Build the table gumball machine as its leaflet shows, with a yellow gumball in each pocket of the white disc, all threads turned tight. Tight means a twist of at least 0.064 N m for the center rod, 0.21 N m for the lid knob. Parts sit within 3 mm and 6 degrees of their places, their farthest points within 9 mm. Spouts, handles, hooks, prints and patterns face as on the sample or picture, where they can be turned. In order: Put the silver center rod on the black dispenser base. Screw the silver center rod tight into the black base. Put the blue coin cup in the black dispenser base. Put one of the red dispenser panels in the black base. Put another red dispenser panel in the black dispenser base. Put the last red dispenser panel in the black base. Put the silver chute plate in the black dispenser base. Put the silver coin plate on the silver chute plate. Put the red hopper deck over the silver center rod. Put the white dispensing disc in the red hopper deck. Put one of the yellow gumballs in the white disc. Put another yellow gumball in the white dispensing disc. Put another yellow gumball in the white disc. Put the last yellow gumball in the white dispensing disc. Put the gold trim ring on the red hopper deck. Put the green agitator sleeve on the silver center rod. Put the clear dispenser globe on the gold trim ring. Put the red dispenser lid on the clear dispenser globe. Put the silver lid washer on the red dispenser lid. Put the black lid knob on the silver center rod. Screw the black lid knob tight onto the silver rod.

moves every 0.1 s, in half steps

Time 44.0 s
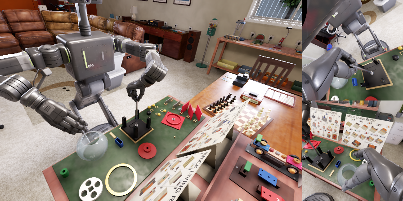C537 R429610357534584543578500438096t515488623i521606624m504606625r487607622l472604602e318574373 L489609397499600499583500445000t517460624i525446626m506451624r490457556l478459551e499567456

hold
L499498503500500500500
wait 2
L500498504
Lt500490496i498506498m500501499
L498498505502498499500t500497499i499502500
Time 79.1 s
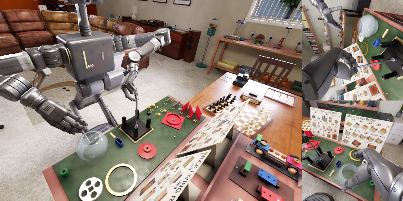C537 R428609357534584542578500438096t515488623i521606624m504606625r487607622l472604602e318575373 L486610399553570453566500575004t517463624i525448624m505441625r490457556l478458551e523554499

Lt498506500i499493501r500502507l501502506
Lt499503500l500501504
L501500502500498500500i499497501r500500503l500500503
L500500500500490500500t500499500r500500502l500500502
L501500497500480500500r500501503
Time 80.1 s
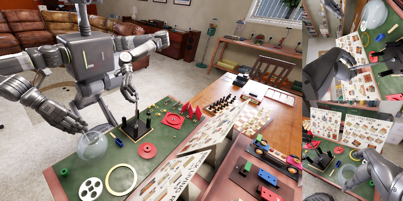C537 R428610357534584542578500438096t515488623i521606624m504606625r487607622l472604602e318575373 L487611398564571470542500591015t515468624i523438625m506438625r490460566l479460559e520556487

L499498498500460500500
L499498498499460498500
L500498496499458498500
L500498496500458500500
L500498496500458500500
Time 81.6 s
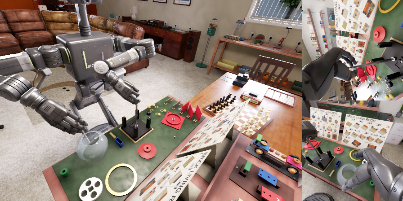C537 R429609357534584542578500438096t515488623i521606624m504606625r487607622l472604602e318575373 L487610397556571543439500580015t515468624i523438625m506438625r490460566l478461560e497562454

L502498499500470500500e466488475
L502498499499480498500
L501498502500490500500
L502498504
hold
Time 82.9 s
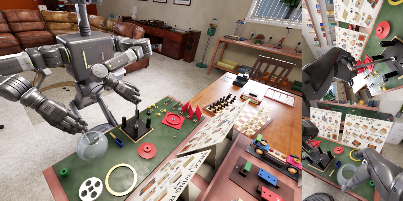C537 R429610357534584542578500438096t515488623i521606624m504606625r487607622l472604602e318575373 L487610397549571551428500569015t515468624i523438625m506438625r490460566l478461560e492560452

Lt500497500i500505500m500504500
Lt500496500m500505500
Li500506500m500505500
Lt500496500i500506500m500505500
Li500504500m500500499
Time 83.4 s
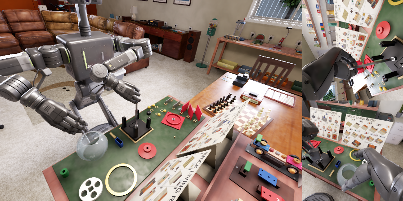C537 R429610357534584543578500438096t515488623i521606624m504606625r487607622l472604602e318575373 L487610397549571551428500569005t515464624i524445626m506443626r490460566l478461560e492560452

Lt500498500i500503499m500502499
Lt501487495i498507496m499508496r500500498l500499498
Lt503476490i497513494m499513494r500500497l501500497
Lt503476489m499513493r500500497l501499497
L499496503500502500500t502476489i497513494m499514493r500500497l501499497
L500496504500506500500i497513495r500500497
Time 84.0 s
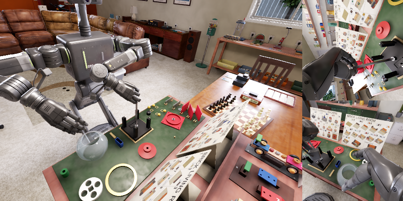C537 R429610357534584543578500438096t515488623i521606624m504606625r487607622l472604602e318575373 L487610397549571551428500569001t516461623i524446625m506444625r490460563l479460556e493560452

L500496504499512498500t502476489r500500497l500500498
L498498505499522498500t502475488m500515492r500500497l500500498
L499498507500532500500t502474488i496512495m501516492l500500498e526506520
L499498507500540500500r500499497l500499498
L499496509500542500500t502473487i496513494l500499498e532488530
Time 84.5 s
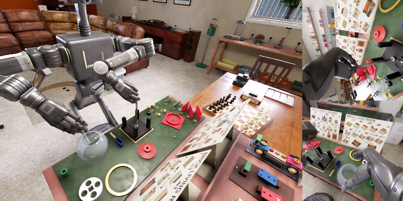C537 R428609357534584542578500438096t515488623i521606624m504606625r487607622l472604602e318575373 L487610397559571540444500583000t516460623i524448625m501447625r490460558l479459553e498560455

L499496509500542500500m504515491e528474531
L501498508500544500500i496514494r500499499l500499499
L501498508500544500500
L501498508500544500500t500475488i497514493m503516490r499498499
L504498509500544500500e541502546
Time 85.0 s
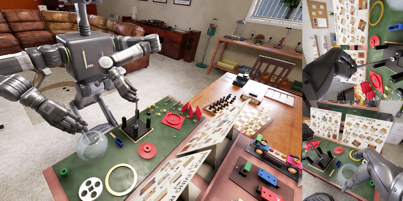C537 R428609357534584542578500438096t515488623i521606624m504606625r487607622l472604602e318574373 L486610398568571519474500596000t516459623i521448625m502446626r490459556l478458551e506556465

L504498509500544500500e538510545
L501502508500544500500t497475488i496513494m499515491e541508550
L501502508500544500500e537504552
L501502508502538499500e530500546
L502500506502524499500t498473487i497511495
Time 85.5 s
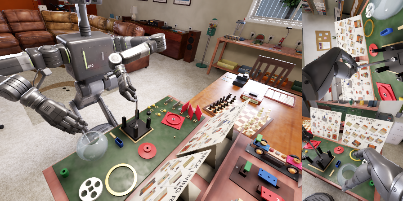C537 R428609357534584542578500438096t515488623i521606624m504606625r487607622l472604602e318575373 L486610398570571491513500599000t517461624i524450624m510444626r490457556l478458551e515557477

hold
hold
L503500503500514500500t498476489i497508497m495516491
L505500507500530500500t498473487i496509496m495518490
L506498508498540501500
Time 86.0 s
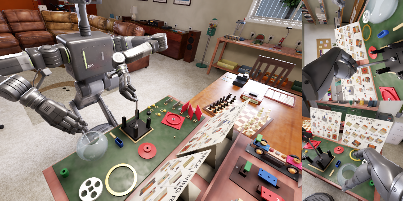C537 R428610357534584543578500438096t515488623i521606624m504606625r487607622l472604602e318575373 L486610398569571482526499597000t516460623i524451625m503445626r490457556l478458551e518558482

L507498506498542501500t500473487i496510496m501519489
L507500506500542500500
L507500506500542500500e520496557
L509500505500542500500
L509498505500538500500
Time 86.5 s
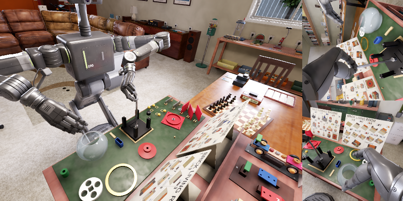C537 R428609357534584542578500438096t515488623i521606624m504606625r487607622l472604602e318575373 L486610399559571462554500584000t516460623i522450625m508444626r490457556l478458551e523558496

L507498501500526500500
hold
hold
hold
Lt499486495i500505498m498510495
Lt500499500i500499500m500501500
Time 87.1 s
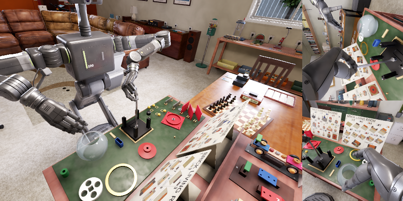C537 R428609357534584542578500438096t515488623i521606624m504606625r487607622l472604602e318575373 L486610399553571453566500575000t516461624i522451625m507444627r490457556l478458551e524558500

Lt500501500m500499500
Lt500501499i500498500m501498499
Lt500501499i500497500m500498499
Lt500502499i500496500m500498499
Lt499507501i500488501m499495500r500500503l501502502
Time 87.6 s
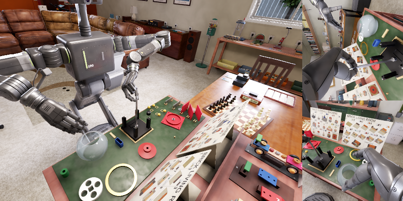C537 R428609357534584542578500438096t515488623i521606624m504606625r487607622l472604602e318575373 L487610399553571453566500575004t517464623i522448624m508441626r490457556l478458551e524558500

Lt498508501i501486501m499496500r500501504l500501503
L503498501t499504501m499498500r500502507l501502506
Lt499500500i501498500l500501504
L499498503500496500500t500498500i501502500m500501499r500499503
L499498503500490500500r500500502l500500502
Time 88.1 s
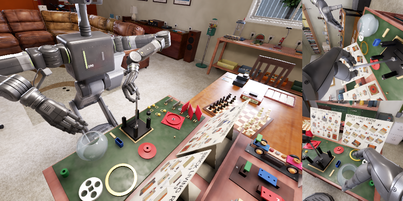C537 R429609357534584542578500438096t515488623i521606624m504606625r487607622l472604602e318575373 L487610399553571454566500575017t515469624i523437625m507438626r490459563l478460557e524558499

L498500501500478500500r500500502
L499500498500468500500i500501500
L498498496500462500500r500501501l501500501
L498496494498460501500r500501501
L497498497499458498500
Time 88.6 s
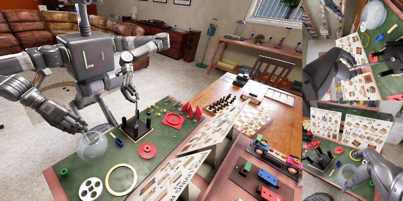C537 R428610357534584542578500438096t515488623i521606624m504606625r487607622l472604602e318575373 L487610398564571471541500591015t515468624i524438625m507438625r490460566l479460559e522559490

L497498499499458498500
L499498498500458500500e468490440
L500498496500458500500
L500498496500460500500
L498498496500460500500
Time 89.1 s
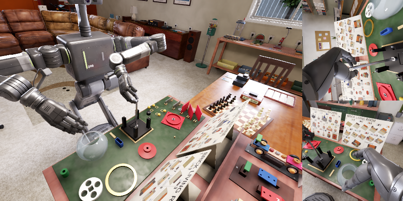C537 R428610357534584542578500438096t515488623i521606624m504606625r487607622l472604602e318575373 L487610398570571493511500599015t515468624i524438625m507438625r490460566l479460559e515558476

L499498498500460500500
L501498497499458498500
L501498497499458498500
L501498497500460500500
L501498497500460500500
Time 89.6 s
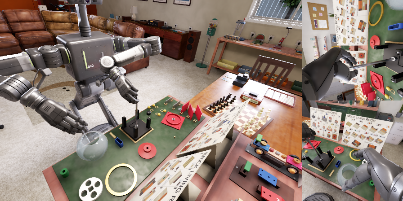C537 R428610357534584542578500438096t515488623i521606624m504606625r487607622l472604602e318575373 L487610398569571517476500597015t515468624i524438625m507438625r490460566l479460559e507559464

L503498497500460500500e459498459
L503498497500458500500
L503498497500458500500
L501500497500460500500
L504498498499460498500
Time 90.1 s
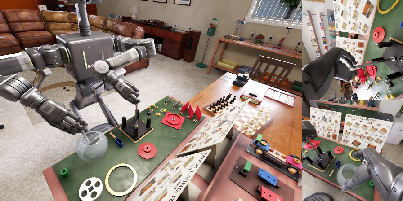C537 R428610357534584543578500438096t515488623i521606624m504606625r487607622l472604602e318575373 L487610397557571542441500581015t515468624i524438625m507438625r490460566l479460559e498561456

L504498498499464498500e464500472
L502498499500472500500e469488478
L502496499500482500500
L501496502
L502500504500498500500
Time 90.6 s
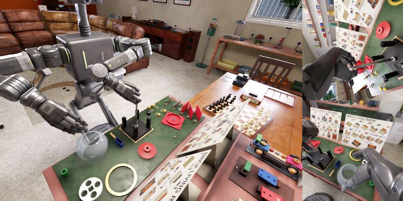C537 R428609357534584542578500438096t515488623i521606624m504606625r487607622l472604602e318575373 L487610397549571551428500569015t515468624i524438625m507438625r490460566l479460559e492560452

hold
hold
Lt500498500i500503500m500502500
Lt500495500i500505500m500505500
Li500505500
Lt500496500i500505500m500505500
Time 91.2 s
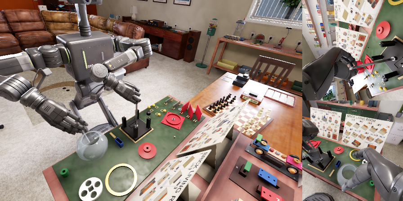C537 R429610357534584543578500438096t515488623i521606624m504606625r487607622l472604602e318575373 L487610397549571551428500569009t515465624i524442625m507441625r490460566l479460559e493560452

Lt500496500i500505500m500503500
Lt500495499i499503499m499502499
Lt502484494i498507497m499507496r500499498l500500499
Lt503474488i497512494m499512493r500500497l500500497
Lt502480491i498510495m499510495r500500497
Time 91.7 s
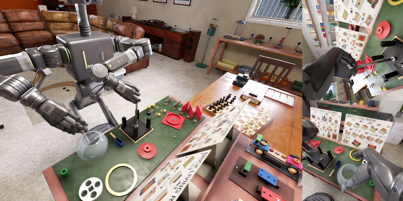C537 R429610357534584542578500438096t515488623i521606624m504606625r487607622l472604602e318575373 L487610397549571551428500569002t516461624i523445625m507444625r490460564l478460557e493560452

Lt502480492i498511496m499511495r500500497l501499498
L501498502500504500500r500500497l501499498
L499496503500510500500t501480492r500500497l501499498
L498498505500518500500
L497498508500530500500r500499497l500500498e522504517
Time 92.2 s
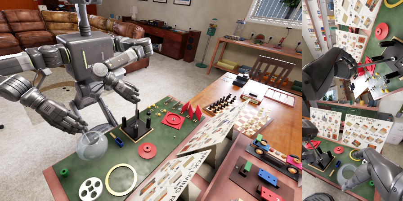C537 R429610357534584543578500438096t515488623i521606624m504606625r487607622l472604602e318575373 L487610397552571548432500574002t516462624i524445625m506444625r490460560l479459554e494560453

L497498508500538500500
L497498508500542500500r500499497l500500498
L497498508500544500500e531478532
L499498507500544500500
L499498509500544500500i498511495r500499499l500499499
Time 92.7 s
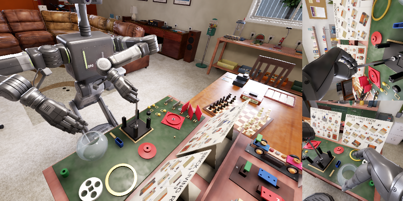C537 R429609357534584542578500438096t515488623i521606624m504606625r487607622l472604602e318575373 L487610398566570525465500594001t517461624i524445626m506445625r490459557l479459552e502557460

L499498507500544500500
L499498507500544500500t499478490i497513494m500512493r499498499
L499498507501544502500t499476489i496514494m499513492e538504545
L501498508500544500500t499473487i496514494m499515491
L501498508498544501500t498477490i497511496m499514492
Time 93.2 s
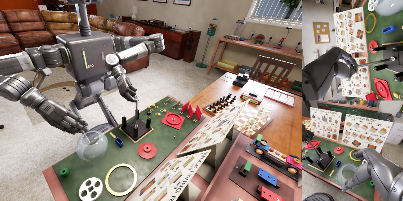C537 R429609357534584542578500438096t515488623i521606624m504606625r487607622l472604602e318575373 L487610398571570499501500600000t518460623i523447625m507444626r490457556l478458551e511557471

L503500507498540501500t498476489i497512495m499515492
L502500506500526500500t498474487i497513494m497516490
hold
Lt498476488m503516490
hold
hold
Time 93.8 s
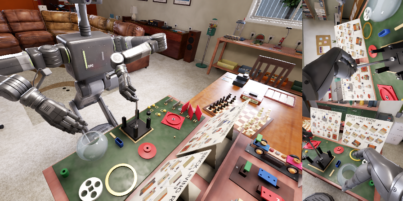C537 R428609357534584542578500438096t515488623i521606624m504606625r487607622l472604602e318575373 L486610398570571488517500599000t516458623i522448625m501446625r490457556l478458551e516558478

L504498500500514500500
L506498504500530500500t498477489m503516490
L507496506498540501500
L506498504498542501500t496477489
L505502507500542500500t494476488i498511495m498514492
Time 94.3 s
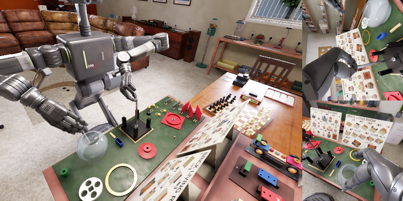C537 R428609357534584542578500438096t515488623i521606624m504606625r487607622l472604602e318575373 L486610398565571472539500592000t519459623i523449624m508445625r490457556l478458551e521559488

L507504506502540499500e517496551
L507504506502540499500
L508502503500538500500t493477489m499515491
L507500501501526502500
Lm501517490
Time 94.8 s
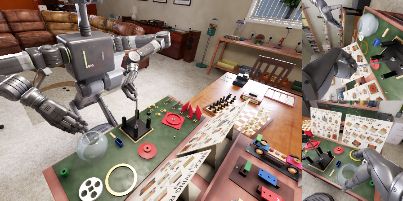C537 R429609357534584542578500438096t515488623i521606624m504606625r487607622l472604602e318575373 L487610399554571454566500575000t517458623i523449624m502445625r490457556l478458551e524558499

Lm503518488
hold
hold
Rm500499500 Lt493478489m501517490
Ri498500500m500485500r500492501l500499501
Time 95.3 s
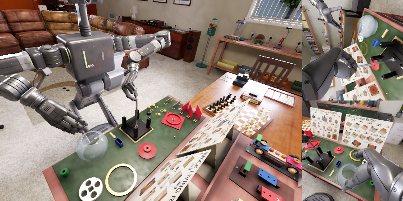C537 R428609357534584542578500438096t515488623i521606624m504606625r487607622l472604602e318575373 L486610399553571453567499574000t517458623i523450624m504445625r490457556l478458551e524557500

Ri496500500m500453485r500462496l502480507
Ri495500500m501446465r502438471l505448498
Rm502460454r502448450l507438471
Ri498500500m502484466r503476452l505461452 Lt492478488
Rl502488463
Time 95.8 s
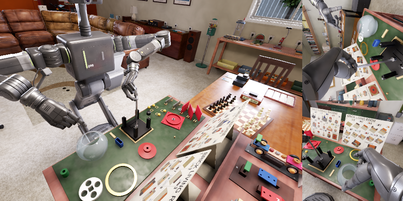C537 R428609357534584542578500438072t515488623i516605624m506544577r490540571l479538569e318575373 L486610399553571453567499574000t517459623i523450624m504445625r490457556l478458551e524557500

Rm501499495l500501484 Li498509496
Rr500500498 Lt491479489
R503500501500502500500t500505501i500495501l500501498 Lt494490495i499504498m501509495
R505502502501506502500t500511502i500489502 L504498498t500501500i500498500m500501500
R510508504501510502500t500512501i500488501 Lt499502500i500497501m500499500
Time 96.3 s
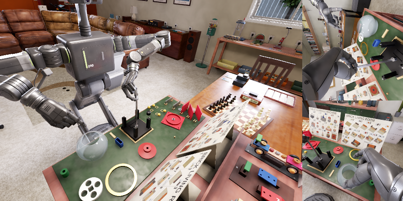C537 R429610357534584542576501436060t515496625i515597625m507544575r490540566l478539560e318575373 L486610399553571453567499574000t518461623i524449624m504445625r490457556l478458551e524557500

R516512508500516504500t500512500i500487500 Lt499502500i500497501m499498500
R523518512500524506500t500510500i500489500 Lt498502500i500497500m500497500
R530524514501532508500t500511500i500488500 Lt498502500i500497500m500497500
R532528515502536510500t500512500i500489500 Lt497509501i500490501m500492500r500502504l501502502
R534530514502540510500t500510500i500495500 Lt497511501i500490501m501493500r500501504l501503503
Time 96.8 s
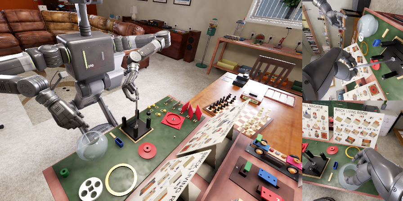C537 R435616359538586534559506420032t515514625i515578625m507544575r490540566l478539560e322576370 L487610399553571453566500575013t516467624i524441625m504438625r490458558l478459552e524557500

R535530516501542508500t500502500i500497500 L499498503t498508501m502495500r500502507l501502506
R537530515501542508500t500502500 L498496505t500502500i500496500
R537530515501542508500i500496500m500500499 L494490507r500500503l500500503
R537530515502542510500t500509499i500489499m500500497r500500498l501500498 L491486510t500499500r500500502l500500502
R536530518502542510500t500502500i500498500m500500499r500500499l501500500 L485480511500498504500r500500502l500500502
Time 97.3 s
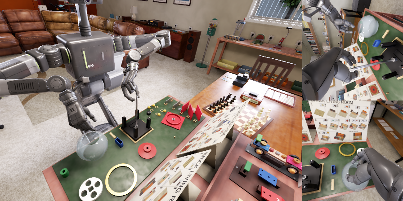C537 R444624362541589522527511404022t515520624i515570625m507544573r490540565l479539559e337580362 L485608400553571454566500575022t515472624i524435625m506435625r490459564l478461558e524557500

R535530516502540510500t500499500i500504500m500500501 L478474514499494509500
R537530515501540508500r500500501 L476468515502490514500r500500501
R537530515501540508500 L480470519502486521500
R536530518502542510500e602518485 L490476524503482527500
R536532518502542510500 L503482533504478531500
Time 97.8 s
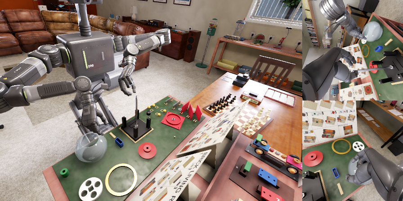C537 R452632365539591509492513401028t515517624i515576625m507544574r490540566l479539560e360586356 L481603404545580460557509582022t515472624i524435625m506435625r490459565l478461559e524554501

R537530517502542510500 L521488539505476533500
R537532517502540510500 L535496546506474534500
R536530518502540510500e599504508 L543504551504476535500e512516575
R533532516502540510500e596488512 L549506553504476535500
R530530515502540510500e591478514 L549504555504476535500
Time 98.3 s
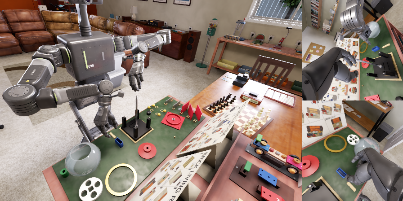C537 R461641368533594498458513410028t515517624i515576625m507544574r490540566l479539560e384588357 L490603416527592471535519592022t515472624i524435625m506435625r490459565l478461559e526557517

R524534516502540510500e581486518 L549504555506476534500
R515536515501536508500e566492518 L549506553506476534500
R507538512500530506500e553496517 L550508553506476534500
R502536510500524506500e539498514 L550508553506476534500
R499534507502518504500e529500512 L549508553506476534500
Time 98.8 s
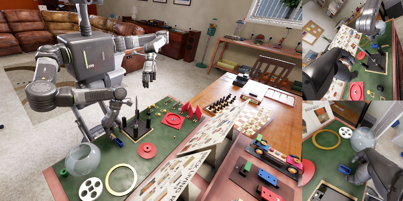C537 R464649371526596492436510424028t515517624i515576625m507544574r490540566l479539560e399586361 L500605428506597478512521597022t515472624i524435625m506435625r490459565l478461559e525563537

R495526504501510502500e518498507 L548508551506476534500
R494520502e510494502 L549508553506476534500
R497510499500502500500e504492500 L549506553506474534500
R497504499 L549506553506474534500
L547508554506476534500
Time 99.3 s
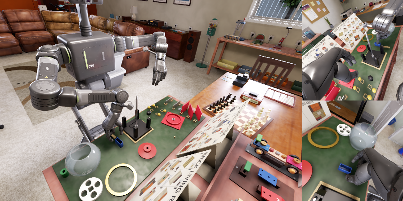C537 R464654371524597490432510427028t515517624i515576625m507544574r490540566l479539560e402585362 L512608441481596480485517597022t515472624i524435625m506435625r490459565l478461559e520568552

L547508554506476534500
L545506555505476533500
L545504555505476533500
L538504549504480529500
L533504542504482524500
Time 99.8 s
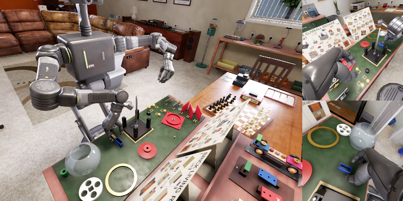C537 R464654371524597491432510427028t515517624i515576625m507544574r490540566l479539560e402585362 L523610455457588477461505592022t515472624i524435625m506435625r490459565l478461559e514572563

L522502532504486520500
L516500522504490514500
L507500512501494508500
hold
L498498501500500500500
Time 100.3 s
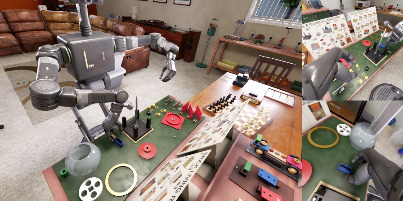C537 R464654371524597491432510427028t515517624i515576625m507544574r490540566l479539560e402585362 L526610459451584475455500589022t515472624i524435625m506435625r490459565l478461559e512573566

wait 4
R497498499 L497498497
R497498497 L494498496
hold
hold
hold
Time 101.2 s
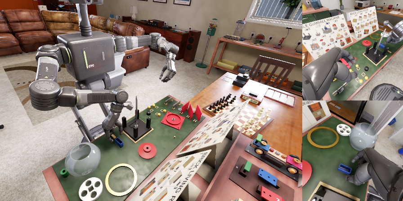C537 R463654371524597491432510427028t515517624i515576625m507544574r490540566l479539560e402585362 L526610459451584476455500590022t515472624i524435625m506435625r490459565l478461559e512573566

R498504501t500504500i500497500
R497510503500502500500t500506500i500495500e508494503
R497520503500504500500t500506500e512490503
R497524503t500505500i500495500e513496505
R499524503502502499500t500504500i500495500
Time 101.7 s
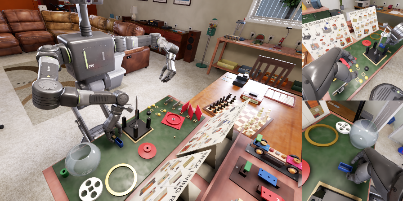C537 R463658372524597490431510428018t515525625i515570625m507544574r490540566l479539560e404585363 L526610459451584476456500590022t515472624i524435625m506435625r490459565l478461559e512573566

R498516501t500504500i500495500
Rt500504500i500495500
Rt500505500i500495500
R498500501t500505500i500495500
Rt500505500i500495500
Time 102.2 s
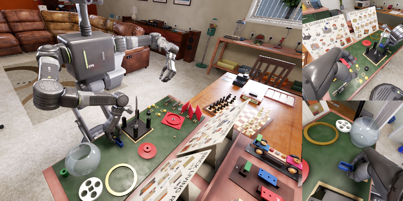C537 R463660372524597491431511429009t515530625i516564626m507544574r490540566l479539560e404586363 L526610459451584476456500590022t515472624i524435625m506435625r490459565l478461559e512573566

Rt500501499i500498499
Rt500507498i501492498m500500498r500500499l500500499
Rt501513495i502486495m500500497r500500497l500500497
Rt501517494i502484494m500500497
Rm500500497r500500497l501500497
